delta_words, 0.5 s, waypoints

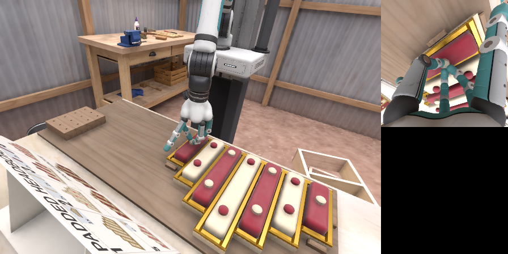R 44 391 539, 0 100 0, 84 0 -54, 10, tips 0 -13 144, 107 -35 134, 8 11 146, -7 10 145, -104 -34 137. Base. Camera 474, 5 54 84, 100 -9 0

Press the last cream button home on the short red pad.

R left 3 up 34 away 1 tipaway 0 close 3t500501500i500500500m500499499r500499499l498499499 B500500500
